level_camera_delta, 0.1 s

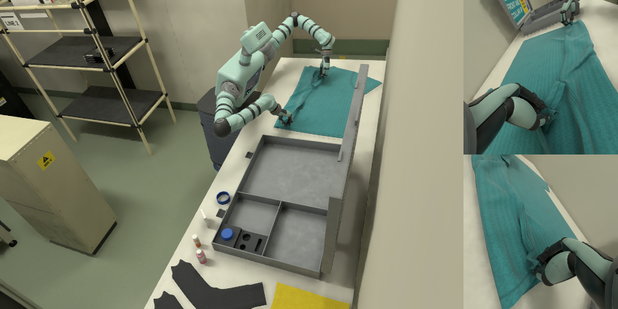R 97 1153 1417, -7 100 3, 100 6 5, 0, tips 14 36 102, 17 48 104, 3 47 104. L 366 1124 1814, -31 94 12, -20 -19 96, 1, tips 13 -35 103, 18 -49 105, 4 -48 105. Base. Camera 1173, -12 68 72, 99 17 0

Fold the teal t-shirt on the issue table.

R500492499501503503500t501509497i500491497m500498499 L497494501500500500499t501489495i499509497m500504498 B500500500
